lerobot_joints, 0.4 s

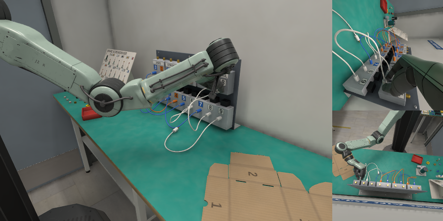R joints 17 47 68 62 -102 -131, 789 -7 947, 68 36 -63, -47 88 0, 0, tips 18 43 149, 21 70 151, 8 54 76, -14 51 67. Torso joints 528. Base. Camera 448 -681 1194, 17 90 -41, 98 -21 -5
{"j1.pos": 17.3, "j2.pos": 47.4, "j3.pos": 68.0, "j4.pos": 62.0, "j5.pos": -102.0, "j6.pos": -131.0, "grip.pos": 0, "thumb_x.pos": 18.2, "thumb_y.pos": 42.8, "thumb_z.pos": 149.2, "index_x.pos": 21.3, "index_y.pos": 70.1, "index_z.pos": 150.8, "middle_x.pos": 8.3, "middle_y.pos": 54.0, "middle_z.pos": 75.9, "ring_x.pos": -13.6, "ring_y.pos": 51.2, "ring_z.pos": 67.4, "t1.pos": 527.8, "forward.pos": 0.0, "left.pos": 0.0, "turn_left.pos": 0.0}

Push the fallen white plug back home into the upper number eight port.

{"j1.pos": 17.0, "j2.pos": 47.8, "j3.pos": 67.0, "j4.pos": 61.7, "j5.pos": -101.5, "j6.pos": -131.3, "grip.pos": 0, "thumb_x.pos": 20.7, "thumb_y.pos": 60.8, "thumb_z.pos": 143.3, "index_x.pos": 23.6, "index_y.pos": 53.2, "index_z.pos": 144.7, "middle_x.pos": 8.3, "middle_y.pos": 53.7, "middle_z.pos": 76.4, "ring_x.pos": -13.6, "ring_y.pos": 51.2, "ring_z.pos": 67.4, "t1.pos": 527.8, "forward.pos": -0.1, "left.pos": 0.0, "turn_left.pos": 0.0}
